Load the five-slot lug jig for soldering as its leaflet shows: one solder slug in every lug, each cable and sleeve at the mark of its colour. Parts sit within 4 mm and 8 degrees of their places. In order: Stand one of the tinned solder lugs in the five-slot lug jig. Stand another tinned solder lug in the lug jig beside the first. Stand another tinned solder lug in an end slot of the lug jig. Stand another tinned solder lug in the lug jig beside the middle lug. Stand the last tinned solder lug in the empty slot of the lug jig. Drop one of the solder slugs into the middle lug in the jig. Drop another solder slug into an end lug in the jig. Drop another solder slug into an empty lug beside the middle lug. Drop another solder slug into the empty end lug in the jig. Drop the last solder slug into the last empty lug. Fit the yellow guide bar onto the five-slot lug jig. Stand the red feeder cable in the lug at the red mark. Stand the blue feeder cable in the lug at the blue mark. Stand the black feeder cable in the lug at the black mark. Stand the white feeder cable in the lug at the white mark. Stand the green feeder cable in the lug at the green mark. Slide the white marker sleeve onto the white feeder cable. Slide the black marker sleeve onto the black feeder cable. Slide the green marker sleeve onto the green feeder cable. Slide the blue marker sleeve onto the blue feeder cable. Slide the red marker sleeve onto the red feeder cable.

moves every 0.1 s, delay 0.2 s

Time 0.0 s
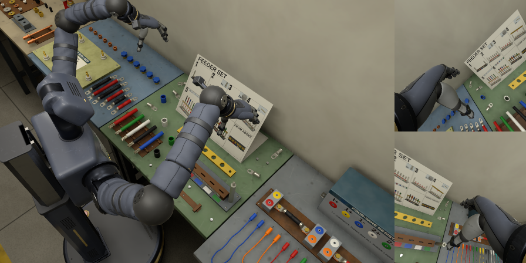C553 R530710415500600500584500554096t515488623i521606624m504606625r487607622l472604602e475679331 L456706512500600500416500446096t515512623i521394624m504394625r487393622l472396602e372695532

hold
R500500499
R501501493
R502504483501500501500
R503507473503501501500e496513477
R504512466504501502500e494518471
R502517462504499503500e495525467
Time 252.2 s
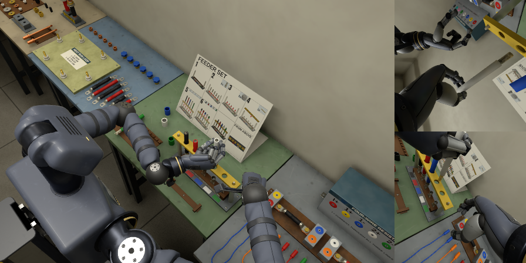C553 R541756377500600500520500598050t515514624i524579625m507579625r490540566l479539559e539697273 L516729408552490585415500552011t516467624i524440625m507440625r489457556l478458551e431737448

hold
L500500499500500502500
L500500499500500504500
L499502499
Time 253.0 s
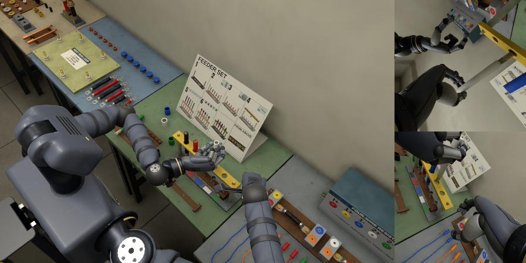C553 R541756377500600500520500598050t515514624i524579625m507579625r490540566l479539559e539697273 L516732408552492585415496552011t516467624i524440625m507440625r489457556l478458551e430738447

L500514501
L500513500
L499510500
L499507500
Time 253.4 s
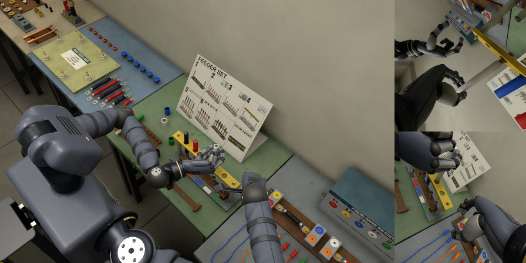C553 R541756377500600500520500598050t515514624i524579625m507579625r490540566l479539559e539697273 L516738408552492585415496552011t516467624i524440625m507440625r489457556l478458551e429741447

L500505500
L500504500
L500503500
hold
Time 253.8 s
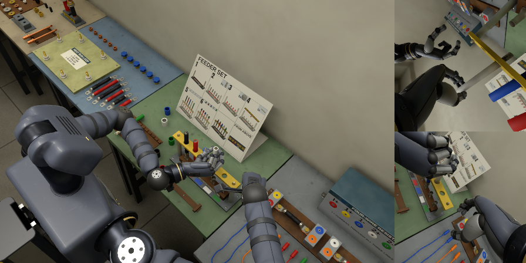C553 R541756377500600500520500598050t515514624i524579625m507579625r490540566l479539559e539697273 L516740408552492585415496552011t516467624i524440625m507440625r489457556l478458551e428742446

hold
hold
L499503500501500499500
L499507500e499501500
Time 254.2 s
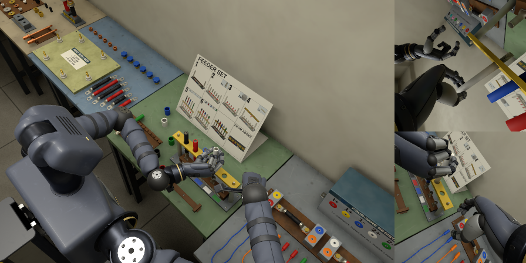C553 R541756377500600500520500598050t515514624i524579625m507579625r490540566l479539559e539697273 L516741408552492585415496552011t516467624i524440625m507440625r489457556l478458551e428742446

L499513500e498503499
L500516500e497505498
L500518500t500477491e496507497
L499517500e497506497
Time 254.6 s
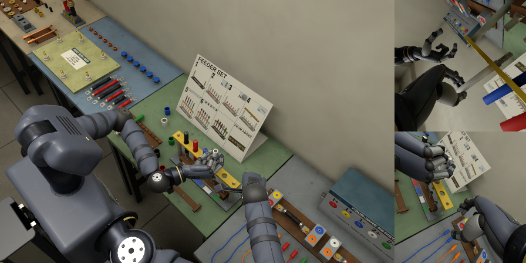C553 R541756377500600500520500598050t515514624i524579625m507579625r490540566l479539559e539697273 L516746408552491585415497552011t516467624i524440625m507440625r489457556l478458551e427744446

L499514500
L500512500
L500510501
L499509500
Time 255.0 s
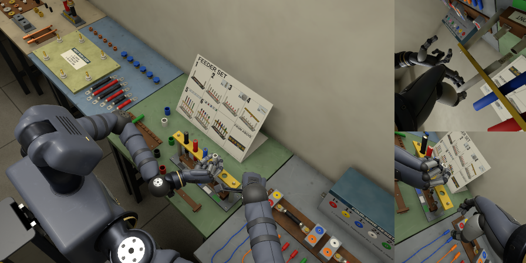C553 R541756377500600500520500598050t515514624i524579625m507579625r490540566l479539559e539697273 L516752408552491585415497552011t515467624i524440625m507440625r489457556l478458551e425746445

L499508500
L500506500
L500504500
hold
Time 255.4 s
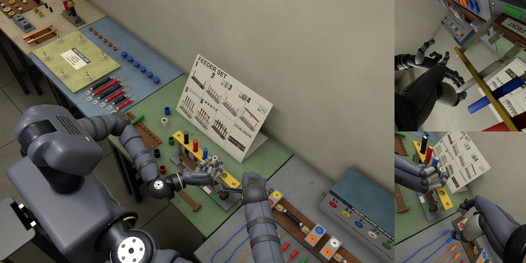C553 R541756377500600500520500598050t515514624i524579625m507579625r490540566l479539559e539697273 L516756408552491585415497552011t515467624i524440625m507440625r489457556l478458551e425747444

hold
hold
hold
hold
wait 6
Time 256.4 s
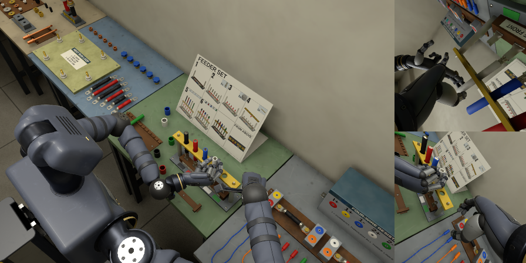C553 R541756377500600500520500598050t515514624i524579625m507579625r490540566l479539559e539697273 L516756408552491585415497552011t515467624i524440625m507440625r489457556l478458551e425748444

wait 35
Lt501478492
hold
hold
hold
hold
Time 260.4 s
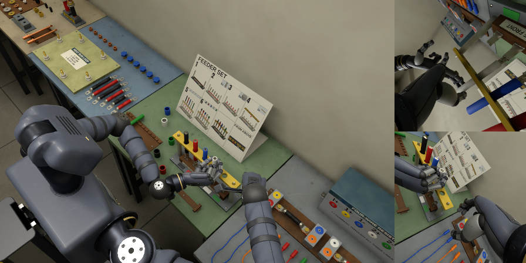C553 R541756377500600500520500598050t515514624i524579625m507579625r490540566l479539559e539697273 L516756408552491585415497552011t515467624i524441625m507441625r489457556l478458551e425748444

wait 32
Lt501485495i499509497m499507497
Lt500496499i500502499m500502499
Lt500501500i500499500m500499500
Lt500502500i499497500m500498500
Lt500503500i499497500m500497500
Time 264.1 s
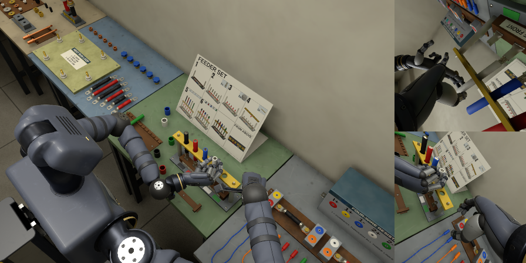C553 R541756377500600500520500598050t515514624i524579625m507579625r490540566l479539559e539697273 L516756408552491585415497552013t515468624i524440625m507440625r489457556l478458551e425748444

Lt500505500i500495500m500494500r500500501l500500501
Lt500506500i500494500m500493500r500502504l501502503
Lt500504500r500501503l501503504
Li500497500m499497500r500502506l500501504
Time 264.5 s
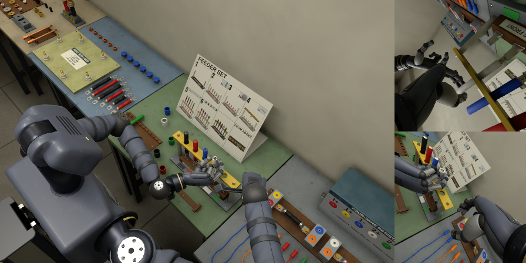C553 R541756377500600500520500598050t515514624i524579625m507579625r490540566l479539559e539697273 L516756408552491585415497552025t515473624i523434625m507434625r490458557l478459552e425748444

Lm499499500l500500503
L499499498r500500504l500500503
L495496493r500500502
L491493487r500500502l501500502
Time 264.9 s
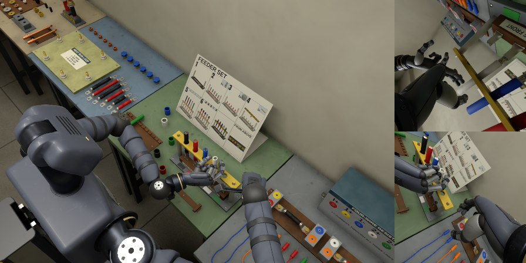C553 R541756377500600500520500598050t515514624i524579625m507579625r490540566l479539559e539697273 L516756408552491585415497552029t515475624i523431625m506431625r490460563l478460556e425748444

L487491482499499501500r500500502e505504493
L480492484496498504500l501500501e503504494
L469496496491495510500e493506499
L460500509486492515500l500501501e485508503
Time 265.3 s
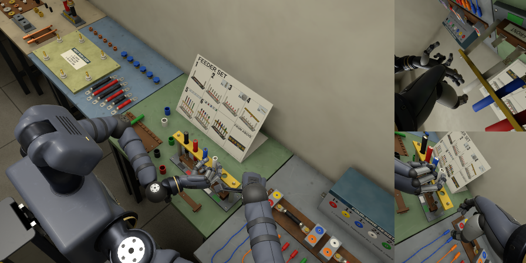C553 R541756377500600500520500598050t515514624i524579625m507579625r490540566l479539559e539697273 L511753402552493585414496551029t515475624i523431625m506431625r490460565l479460559e426749442

L458503517483490519500e482508505
L460504522482489521500e482506505
R500500500 L464505524482488521500e483505505
L467505526482488521500e484504505
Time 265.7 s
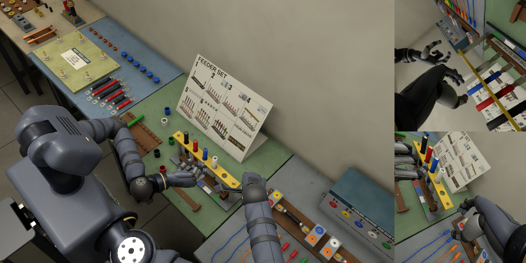C553 R541756377500600500520500598050t515514624i524579625m507579625r490540566l479539559e539697273 L494755406540523589411486543029t515475624i523431625m506431625r490460566l478461560e418752444

L469505528482489521500e483503506
L470505530481489521500e482501507
L471505533481489521500
L471507536480491520500e474489519
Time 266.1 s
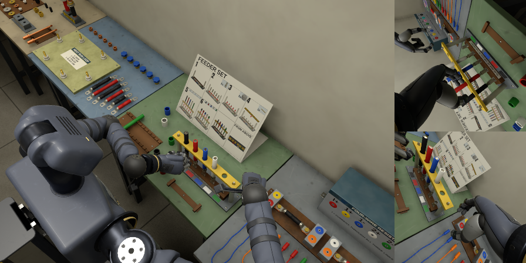C553 R541756376500600500520500598050t515514624i524579625m507579625r490540566l479539559e539697273 L479758417513555583412468535029t515475624i523431625m506431625r490460566l478461560e411753447

L469509541479492519500e462472533
L467509546479494517500e449457540
L466510550479497513500e437456533
L466511552479499508500e433468518
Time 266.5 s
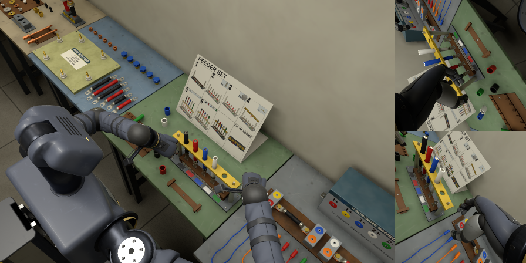C553 R541756376500600500520500598050t515514624i524579625m507579625r490540566l479539559e539697273 L465762433484576563419454536029t515475624i523431625m506431625r490460566l478461560e394743459

L468512553480502502500e434480504
L470513554482505497500e439486495
L471514556485507493500
L472515557486508490500
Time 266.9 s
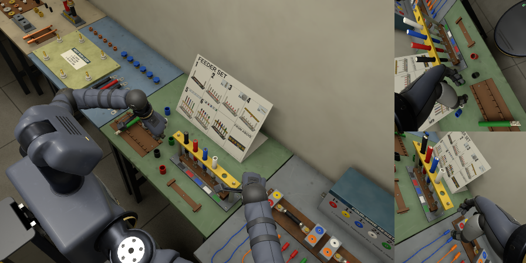C553 R541756377500600500520500598050t515514624i524579625m507579625r490540566l479539559e539697273 L450768455477590538423460550029t515475624i523431625m506431625r490460566l478461560e366732462

L475516557488509489500
L478518555489509489500
L481521552490507490500
L485523545492506492500
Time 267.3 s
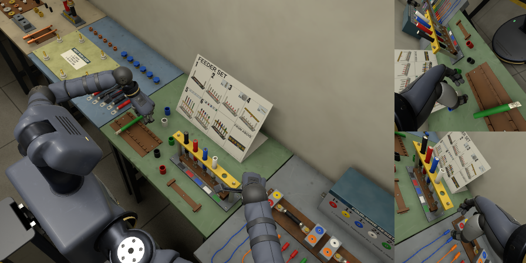C553 R541756377500600500520500598050t515514624i524579625m507579625r490540566l479539559e539697273 L438776482497598518426485566029t515475624i523431625m506431625r490460566l478461560e353728459

L490525534494505494500
L494524522496504497500
L498521510498502499500
L500516502
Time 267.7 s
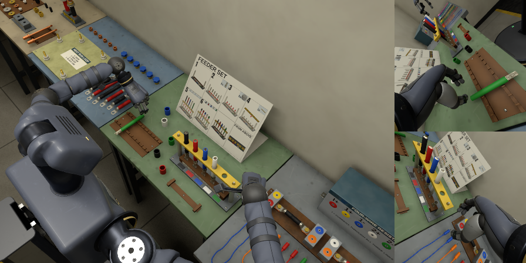C553 R541756377500600500520500598050t515514624i524579625m507579625r490540566l479539559e539697273 L434785496507599508430499572029t515475624i523431625m506431625r490460566l478461560e360733460

L500509500
hold
hold
L499505499
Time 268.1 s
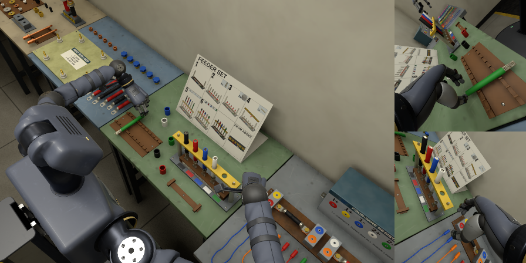C553 R541756377500600500520500598050t515514624i524579625m507579625r490540566l479539559e539697273 L434790497508599507431500572029t515475624i523431625m506431625r490460566l478461560e361735459

L499510499
L499514500
L499515500
L500515500
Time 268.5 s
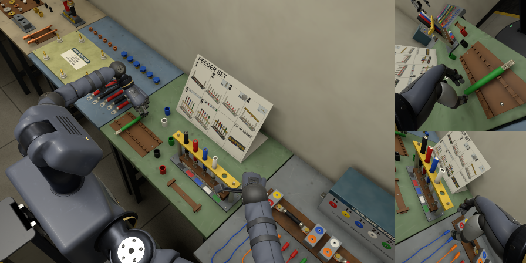C553 R541756377500600500520500598050t515514624i524579625m507579625r490540566l479539559e539697273 L434793497508599507431500572029t515475624i523431625m506431625r490460566l478461560e362736459

L500513500
L500509500
L500506500
L500503500
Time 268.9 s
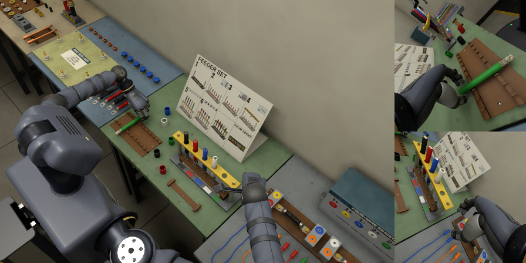C553 R541756377500600500520500598050t515514624i524579625m507579625r490540566l479539559e539697273 L433799497507599507431500572029t515475624i523431625m506431625r490460566l478461560e363739458

hold
hold
Lt500496500i500504500m500505500
Lt500495500i500505500
Li500505500m500505500
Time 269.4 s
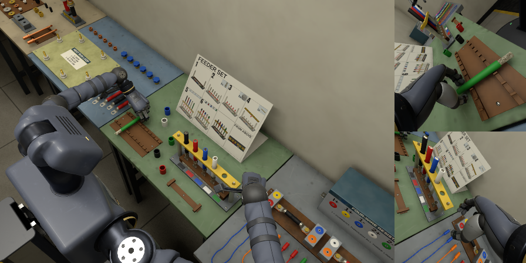C553 R541756377500600500520500598050t515514624i524579625m507579625r490540566l479539559e539697273 L434800497507599507431500572029t515475624i523431625m506431625r490460566l478461560e364739458

Lt500496500i500505500m500505500
Lt500496500i500505500m500505500
Lt500496500i500505500m500505500
Lt500501500i500505500m500501500
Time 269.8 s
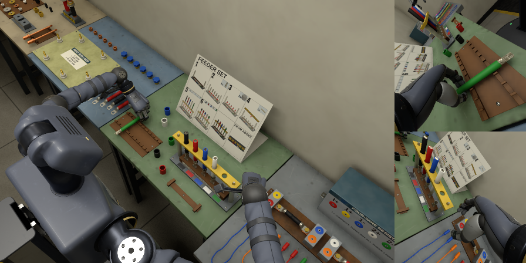C553 R541756377500600500520500598050t515514624i524579625m507579625r490540566l479539559e539697273 L434800497507599507431500572017t515470624i523438625m506438626r490460566l478461560e364739458

Lt500494498i500503499m500503498
Lt501484495i499506497m500507496r500500498l501499498
Lt502475491i498510496m499511495r500500497
R501500499 L500498500t503474490i498511496m499511495l501499497
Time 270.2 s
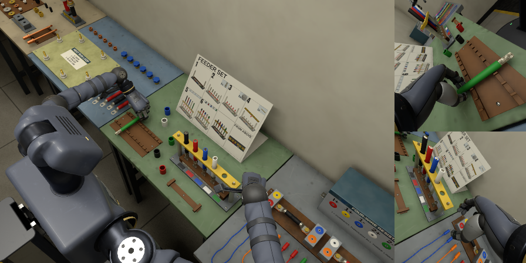C553 R541756377500600500520500598050t515514624i524579625m507579625r490540566l479539559e539697273 L434800497507599507431500572014t515469624i524441626m506440625r490460566l478461560e363739458

R505500495 L500491499i498512496m499512495r500500497
R510500489 L500481498500499500500r500500497l501500498
R516500482 L503470492502498501500l500500498
R520500477 L506464482504497502500i498512495r500500497l500500498
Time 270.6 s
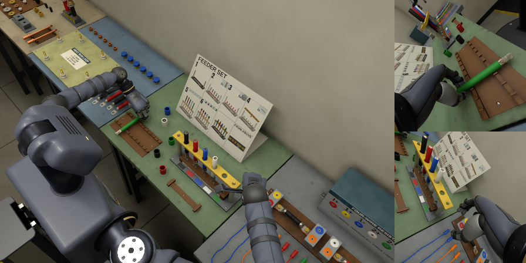C553 R542756375500600500520500598050t515514624i524579625m507579625r490540566l479539559e538697271 L433798497507599507431500572012t515467624i524441625m506441625r490459562l479460556e362738458

R521499476 L511461467506496504500
R520499478 L517461456507495505500m500511495r500499497l500499498
R516500484 L521463451507494507500e493484504
R511501489 L524465449507492508500
